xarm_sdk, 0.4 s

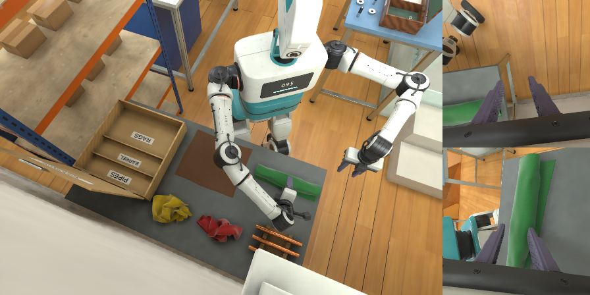R 456 -49 863, -60 45 -66, 52 -41 -75, 47. L 478 204 908, 0 0 -100, 61 79 0, 50. Base. Camera 691 -392 1983, -40 9 -91, 26 97 -2
right.set_servo_cartesian([456.4, -49.1, 862.8, -131.7, 0.6, 52.7])
right.set_gripper_position(309)
left.set_servo_cartesian([478.1, 203.6, 907.6, -179.9, 0.0, 142.3])
left.set_gripper_position(335)
base.move(0.0, 0.0, 0.0)

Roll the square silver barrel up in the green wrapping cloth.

right.set_servo_cartesian([449.1, -44.2, 873.0, -147.7, 0.2, 52.6])
right.set_gripper_position(422)
left.set_servo_cartesian([477.7, 203.1, 908.1, -180.0, 0.0, 142.3])
